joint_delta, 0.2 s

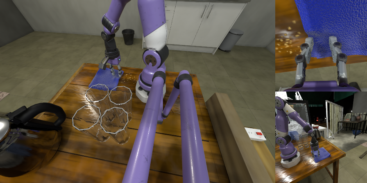R joints 23 10 138 0 32 -104, 201 -85 23, 0 0 -100, 99 -15 0, 32. Camera 12 325 400, 10 -62 -78, -99 -16 0

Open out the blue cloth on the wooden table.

R506443487500569524499
